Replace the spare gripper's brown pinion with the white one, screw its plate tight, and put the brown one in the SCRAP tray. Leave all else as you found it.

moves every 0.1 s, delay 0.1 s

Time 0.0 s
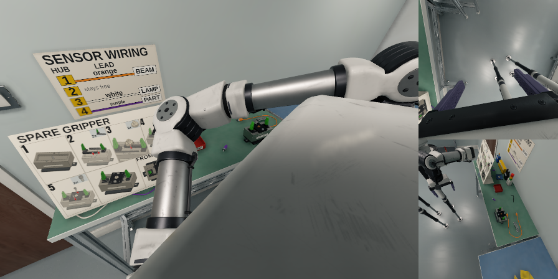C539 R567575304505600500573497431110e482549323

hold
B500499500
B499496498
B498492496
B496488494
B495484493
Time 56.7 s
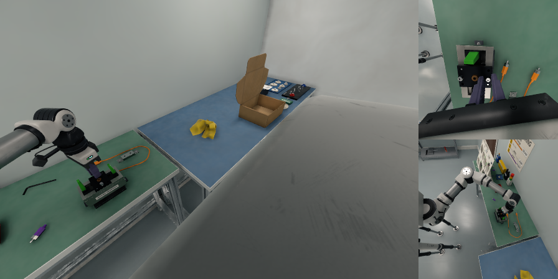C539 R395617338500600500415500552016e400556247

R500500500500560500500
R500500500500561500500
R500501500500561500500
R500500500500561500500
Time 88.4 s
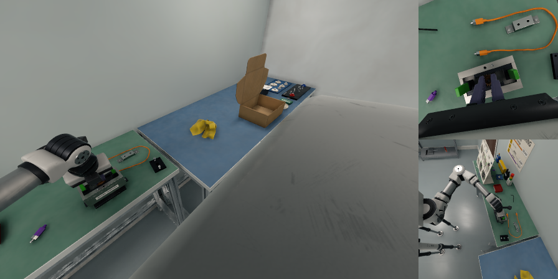C539 R400618334473591530574500567013e399563227

hold
R500493500
R500487500
R500482500
R500481500500499500500
R499473500500497500500
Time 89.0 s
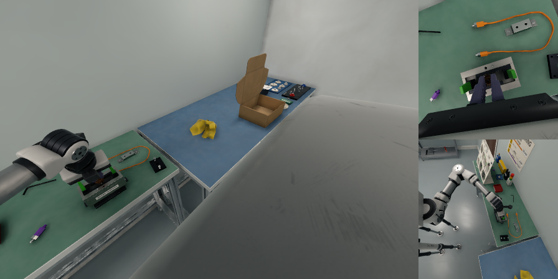C539 R400613333473591530574500567013e400560226

R496466498500495501500
R487467493499494501500
R476475486499493501500
R464485478500493500500
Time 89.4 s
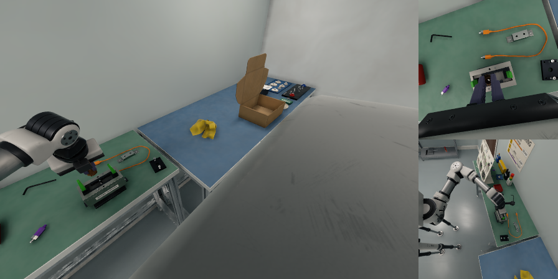C539 R397601332470591528569501572013e402554225

R456491472500492501500
R451495469500492501500
R450496469499492502500
R449497469500493501500
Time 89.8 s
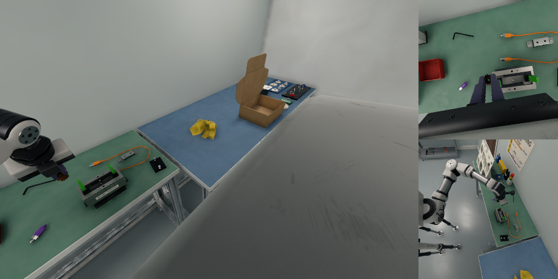C539 R379597320466591525561501579013e404554215

R450498468500493501500
R450500468500492501500
R450501469500492502500
R450502469501492501500
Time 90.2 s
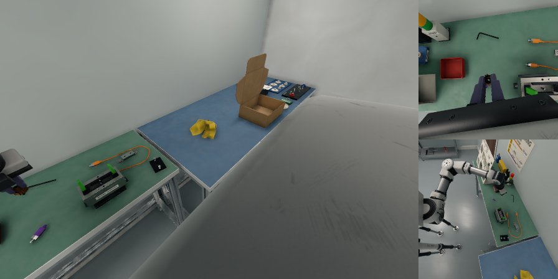C539 R362597309463591521554502584013e405556209

R450503469501492501500
R451505469501492501500
R452508470501493501500
R458517473501492501500
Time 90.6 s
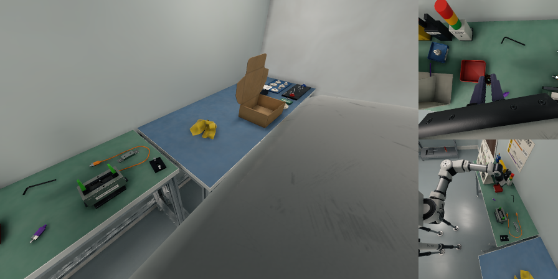C539 R340599295460590518543501590013e405560205

R466527479501492501500
R479539487501492501500
R489544493501493502500e497523496
R497539497501495501500e498521496
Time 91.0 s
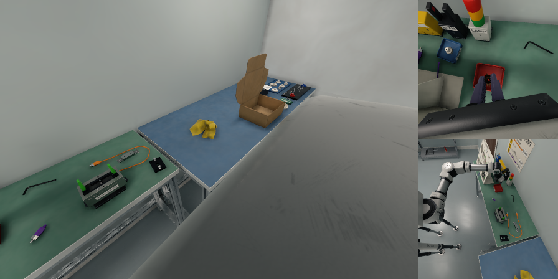C539 R328611287458589514533500594013e404567204

R500528499501497501500e498516498
R500514500500498500500
hold
hold
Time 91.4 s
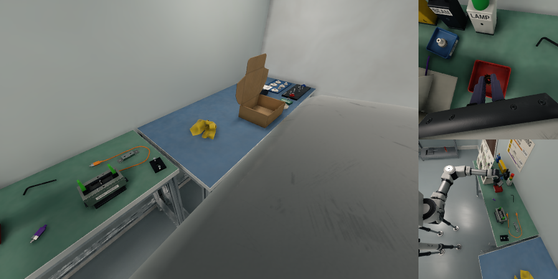C539 R327621287456589513529500596013e404572204

R500500500
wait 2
R500509500
R500518500
R500522500
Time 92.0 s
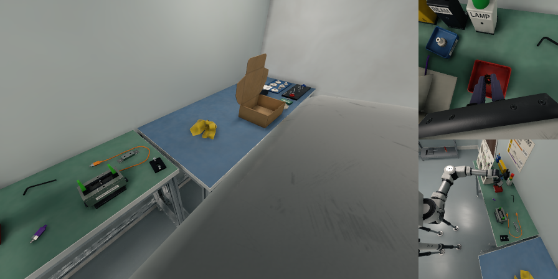C539 R327623287456589513529500596013e403573204

R500518500
R501514500
R501511500
hold
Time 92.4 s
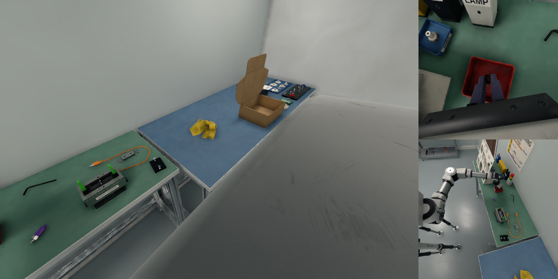C539 R327630287456589513529500596013e403576204

R500502500
hold
hold
R500500500500500500517
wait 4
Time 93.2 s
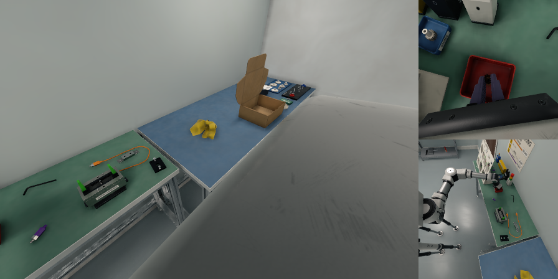C539 R327631287456589513529500596013e403576204

hold
hold
hold
R500492500
R500483500500499500500
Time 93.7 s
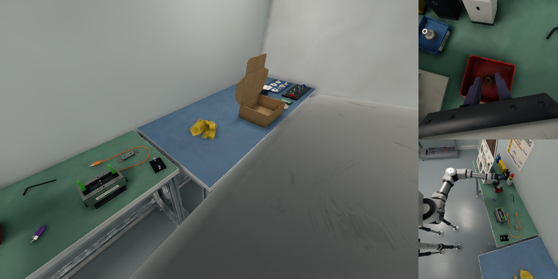C539 R327630287456589513529500596030e403576204

R499473500500496500500
R498469500500492500510
R493470498499489500500
R485474494499487501500
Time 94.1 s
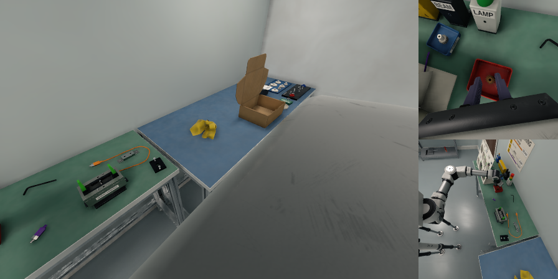C539 R326619286455589509520500598030e403570206

R472485487499485501500
R460494482499483501500
R453500479499483502500
R450500478499483503500
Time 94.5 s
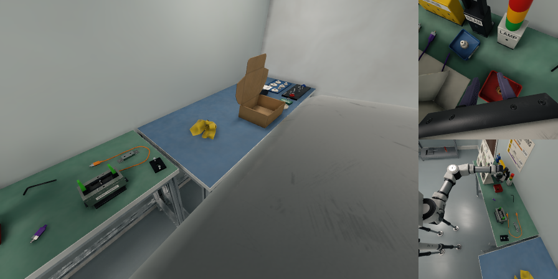C539 R312615280454589498498502600040e401568215

R450500477499482504500
R450500478499482504500
R452500480499483505500
R457502482500485505500
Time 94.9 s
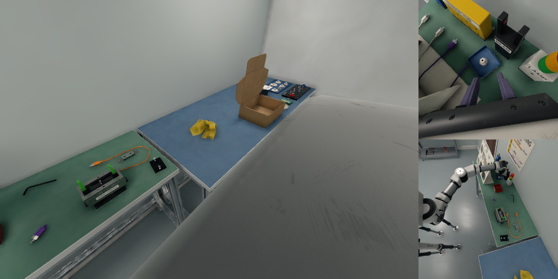C539 R293615271452586485474502596040e397570231

R469506487500488505500
R481511491499490504500
R490516495499492504500
R495517498499494504500
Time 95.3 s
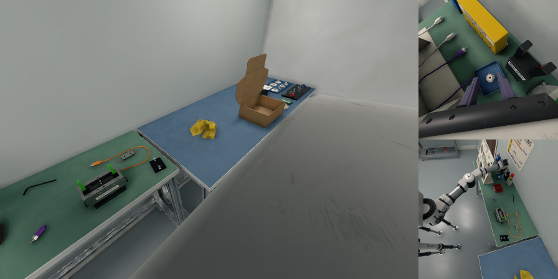C539 R284619267451584478459501591040e397574246

R498512499
R499505500500498501500
R500500500500499500500
hold
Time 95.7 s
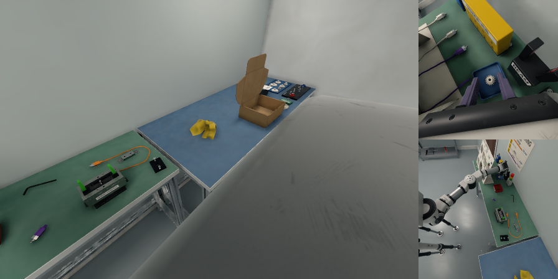C539 R283622267450583475456500590040e397576247

hold
hold
R498507499500500500488
R497515499
R498518500
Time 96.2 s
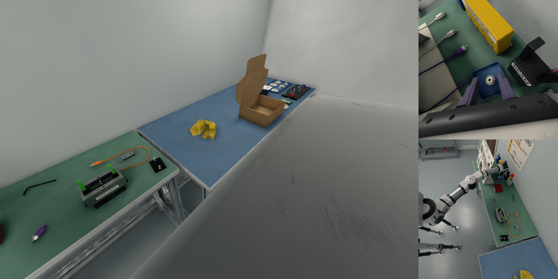C539 R283624267450583475456500590040e397577248

R499515500
R500512499
R500512499
R500508500
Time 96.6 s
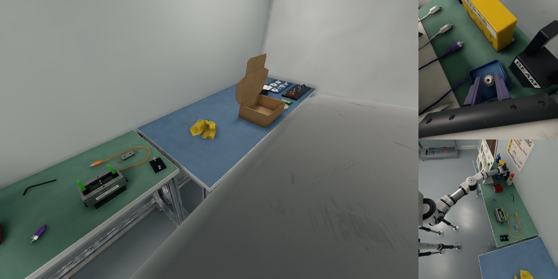C539 R283629267450583475456500590028e397579248

hold
hold
R500500500500500500472
hold
hold
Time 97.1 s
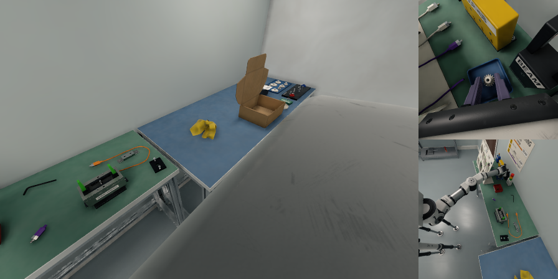C539 R283631267450583475456500590028e397580248

hold
hold
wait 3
R500492500
R500483500
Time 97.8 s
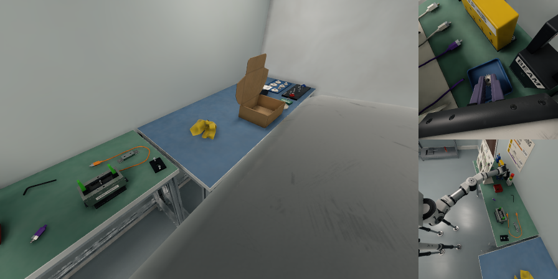C539 R283631267450583475456500590013e397580248

R500472500
R502469501
R510470505500503500500
R519476510500505499500
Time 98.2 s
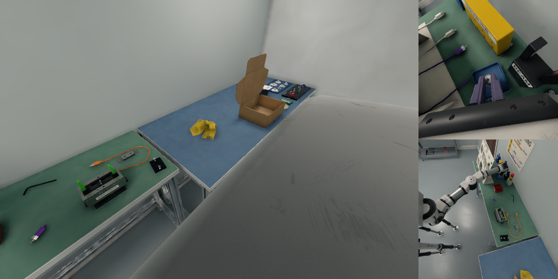C539 R283620267450583476456500590013e397574245

R531481514500507499500
R541484519501510499500
R549486522501511499500
R553486523501512499500
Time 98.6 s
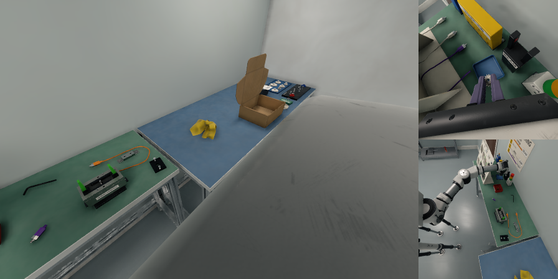C539 R296612273447583481467500594013e398566225

R554487526500512499500
R554488526500513499500
R553488528500514499500
R553490528500515497500
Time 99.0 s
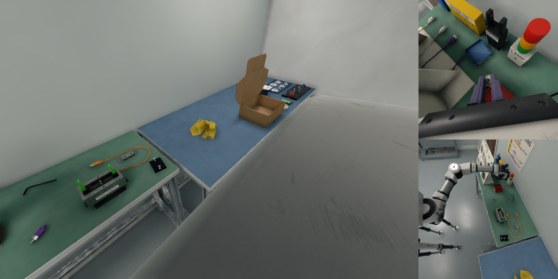C539 R317606283445583491484500599013e402560214

R552492530499517496500
R552494530499519496500
R552495531499520496500
R552495532500520496500
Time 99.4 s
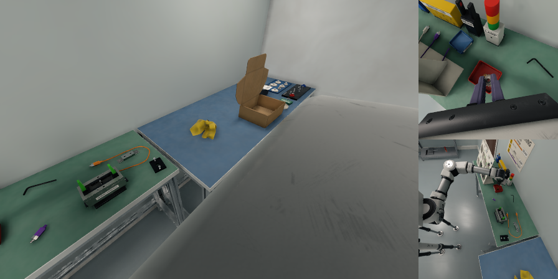C539 R338603295447585503507501600013e405557210

R552496533500520496500
R552497533501520497500
R552497533501521498500e498505502
R552497532501521499500
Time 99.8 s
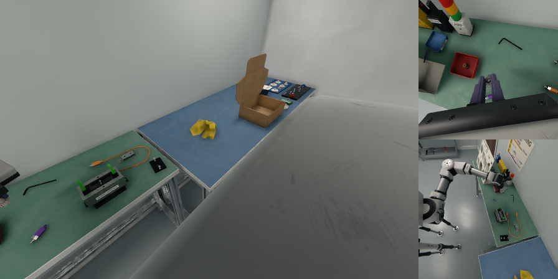C539 R358601308453587517534500594013e405557210

R553497532501520500500
R553497531502520501500
R552496531502520501500
R552496531502520502500
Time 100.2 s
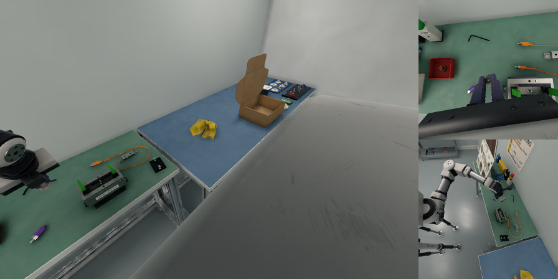C539 R376600319458586529556500583013e404557212

R548498529502519502500
R541500524503517503500
R529506517502512502500
R518513511501507501500
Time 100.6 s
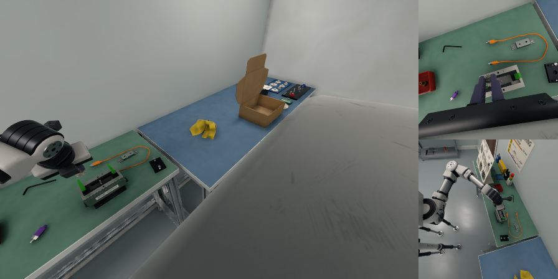C539 R395599331464584541575500566013e402558217

R509521505
R503526501
R501525500
R500520500
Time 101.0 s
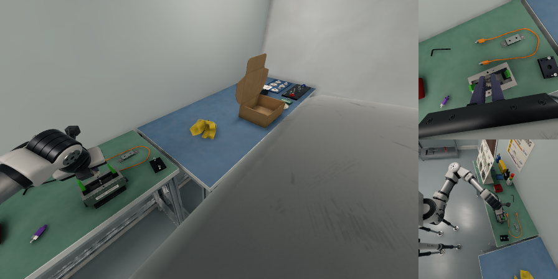C539 R400606333466583544579500561013e401561219

R500512500
hold
R500501500
hold
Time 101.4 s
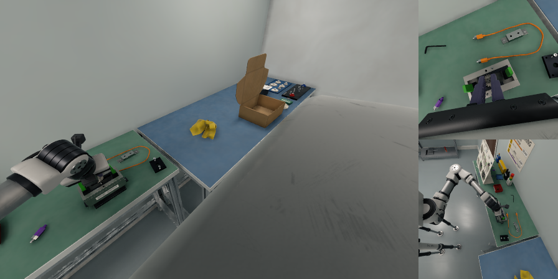C539 R400612334466583544579500561013e400564219

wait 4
R500501500
R500502500
R500504500
R500504500
R500505500
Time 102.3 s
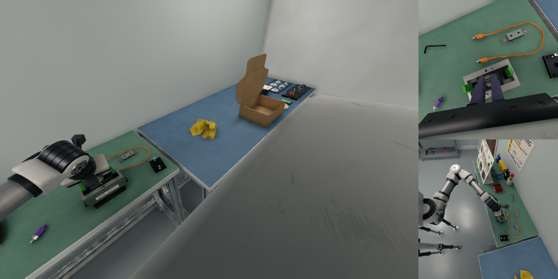C539 R400613334466583544579500561013e400564219

R500505500
R500506500
R500505500
R500505500
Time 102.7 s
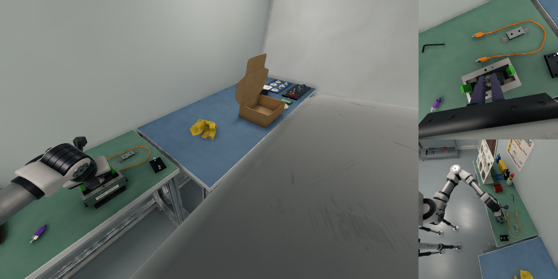C539 R400615334466583544579500561013e400566219

R500505500
R500506500
R500506500
R500506500
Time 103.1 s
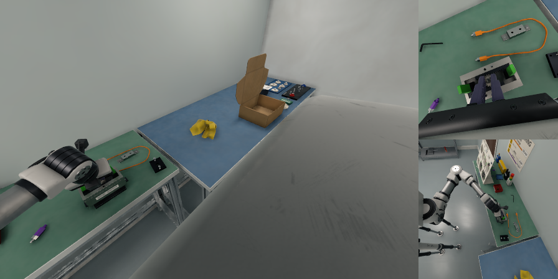C539 R400617334466583544579500561013e400567219

R500505500
hold
hold
R500501500
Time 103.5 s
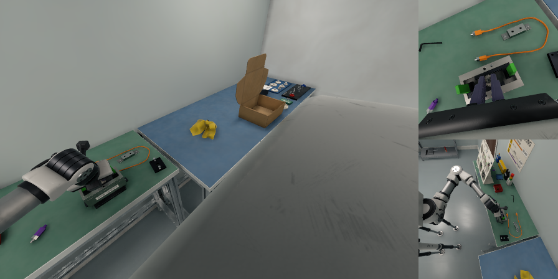C539 R400618334465583544579501561013e399567219

hold
hold
R500501500500500500500
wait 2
R499501500500500499511
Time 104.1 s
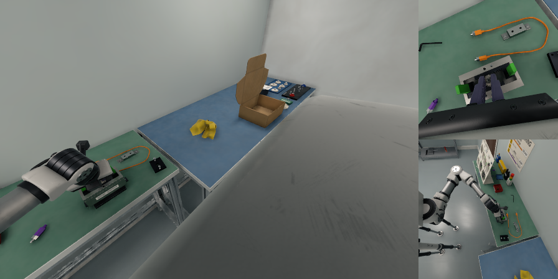C539 R400618334465583544579501561013e399567219

hold
hold
R500501500500500500500
hold
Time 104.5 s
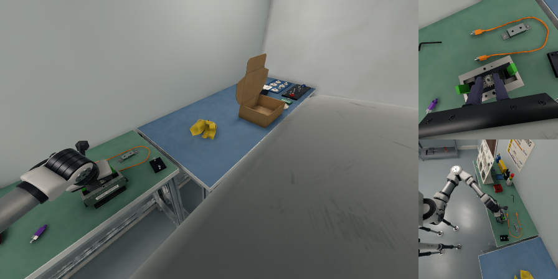C539 R400618333466583544579500561024e400567219

hold
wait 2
R500490500
R500481500500498498500
R500472500500493495500
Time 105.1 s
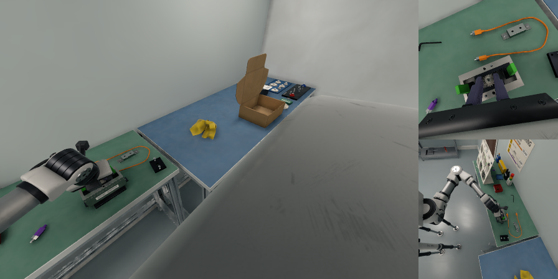C539 R400616334466583544579500561024e400566219

R501470501500487491500
R506473506500484489500
R513480511500483488540
R520490516499483488540
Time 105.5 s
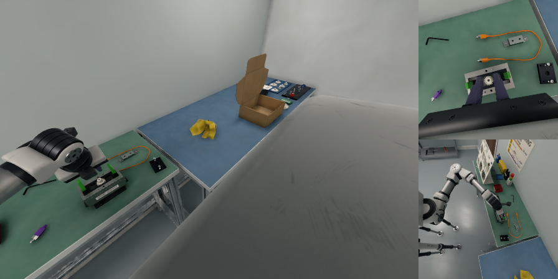C539 R402605335470587539567490574024e400560225

R525496520499483488540
R527500522499483489540
R528500522499483490540
R528500522499483490540
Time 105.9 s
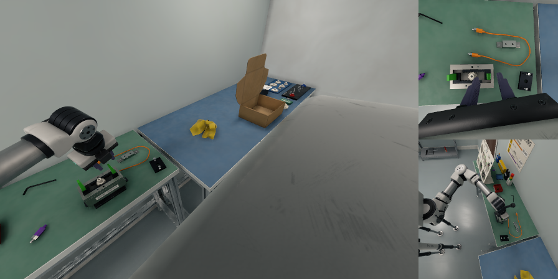C539 R411603343476592532545482587052e400557240

R528500523499483490529
R528500523498482491500
R528500522498482491500
R528500522497482492500
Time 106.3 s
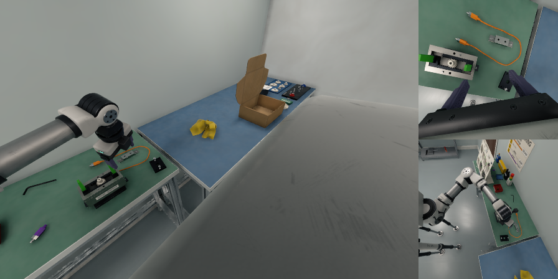C539 R421603351481595525523479595089e401555251

R528501522497482492500
R527502522497482492500
R525504520497481492500
R521509516497481493500
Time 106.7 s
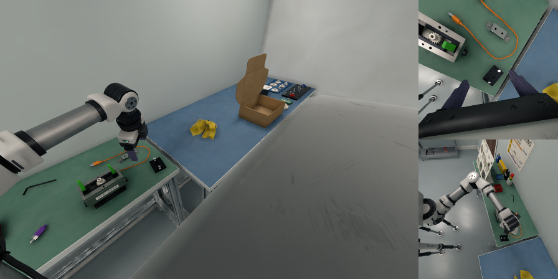C539 R433604361487598516493483598089e406554269

R517514513496482493500
R512520510496482494500
R508525507496481494500
R504531503496481494500
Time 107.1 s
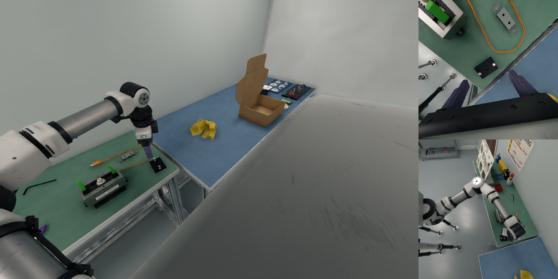C539 R439609365493599509469489595089e409556277

R501534501496482495500
R500531500496484496500
R500524500496487497500
R500514500497492498500
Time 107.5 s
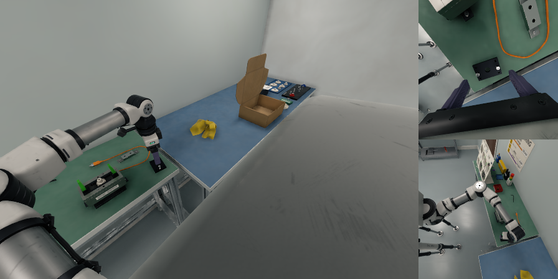C539 R441621366498600502446497584089e409562280

hold
hold
hold
hold
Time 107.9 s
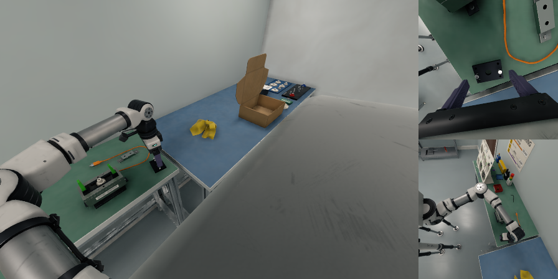C539 R440625366500600499440500580089e409564282

R500507500
R500515499
R500519499
R500517500
R500516500e498512500
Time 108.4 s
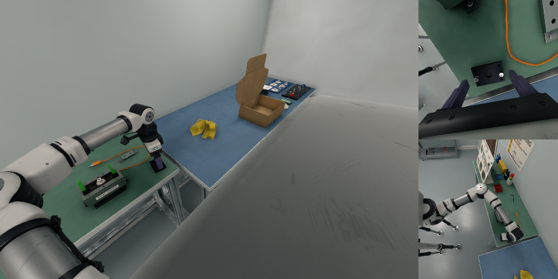C539 R440630366500600500440500580089e408566282

R500515500
R500510500
hold
hold
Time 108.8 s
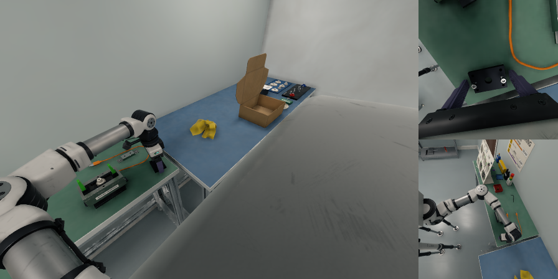C539 R440635366500600499440500580089e408569282

R500500500501500500460
R500500500500500500460
R500500500500500500460
hold
